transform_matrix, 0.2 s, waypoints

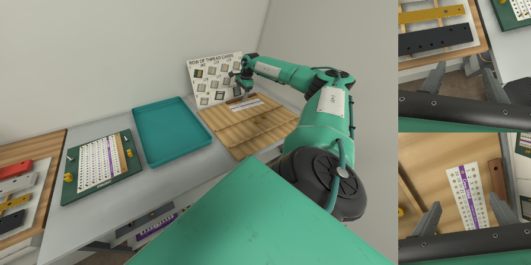R 523 -722 895, 1 2 -100, 93 -35 0, 78. L 467 432 933, 50 -35 -79, -57 -82 0, 60. Base. Head -39 46. Camera 115 -52 1346, 53 -44 -73, -63 -77 0
right matrix: 0.355 0.935 0.010 0.523 0.935 -0.355 0.022 -0.722 0.024 0.002 -1.000 0.895; gripper: 0.078
left matrix: 0.649 -0.570 0.504 0.467 -0.450 -0.822 -0.350 0.432 0.614 0.001 -0.789 0.933; gripper: 0.060
base: 0.000 0.000 0.000
head: -0.686 0.809

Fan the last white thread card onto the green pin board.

right matrix: 0.289 0.957 0.001 0.517 0.957 -0.289 0.000 -0.756 0.001 0.000 -1.000 0.883
left matrix: 0.649 -0.570 0.504 0.467 -0.449 -0.822 -0.351 0.432 0.615 0.002 -0.789 0.933
